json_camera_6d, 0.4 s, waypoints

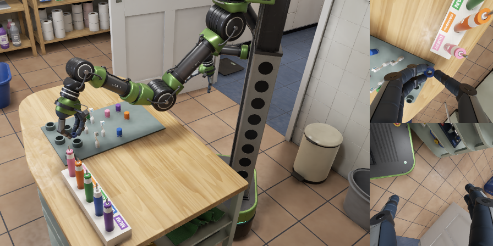R 73 -215 2070, -42 70 57, -90 -41 -16, 126, tips 0 -75 146, 12 74 147, -12 74 147. L -396 36 1280, -6 79 60, -55 48 -68, 12, tips 0 13 145, 12 -17 146, -12 -15 146. Base. Camera 1806, 6 -80 -59
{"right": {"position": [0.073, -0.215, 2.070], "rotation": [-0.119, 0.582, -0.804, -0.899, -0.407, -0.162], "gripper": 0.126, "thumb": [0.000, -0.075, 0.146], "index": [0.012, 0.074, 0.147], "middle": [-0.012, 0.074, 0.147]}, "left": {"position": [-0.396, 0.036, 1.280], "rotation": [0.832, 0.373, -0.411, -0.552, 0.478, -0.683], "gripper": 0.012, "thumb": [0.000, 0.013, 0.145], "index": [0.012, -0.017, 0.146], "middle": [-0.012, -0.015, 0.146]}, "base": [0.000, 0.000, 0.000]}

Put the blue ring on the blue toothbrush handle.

{"right": {"position": [0.073, -0.215, 2.070], "rotation": [-0.119, 0.582, -0.805, -0.899, -0.408, -0.162], "gripper": 0.126, "thumb": [0.000, -0.075, 0.146], "index": [0.012, 0.074, 0.147], "middle": [-0.012, 0.074, 0.147]}, "left": {"position": [-0.313, 0.092, 1.152], "rotation": [0.919, 0.276, -0.281, -0.391, 0.548, -0.740], "gripper": 0.000, "thumb": [0.000, 0.008, 0.143], "index": [0.012, -0.012, 0.145], "middle": [-0.012, -0.012, 0.145]}, "base": [0.000, 0.000, 0.000]}
